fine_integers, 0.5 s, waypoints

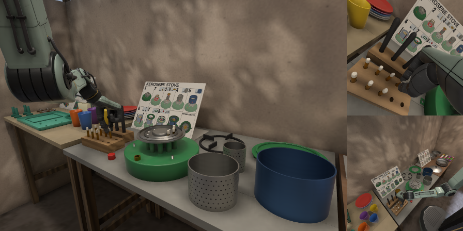R 428 438 88, 0 0 -100, 99 15 0, 0, tips 19 39 149, 22 62 150, 8 52 86, -14 49 76. Base. Camera 51 -386 357, 67 70 -25, 72 -69 -3
42782,43750,8756,-20461,-23838,68,0,1873,3887,14912,2243,6177,15008,778,5202,8587,-1356,4857,7553,0,0,0

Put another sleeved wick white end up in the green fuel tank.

43854,41112,15333,-20450,-23842,63,32,2031,5200,14541,2344,5619,14756,780,5211,7911,-1355,4962,7066,-2,0,1
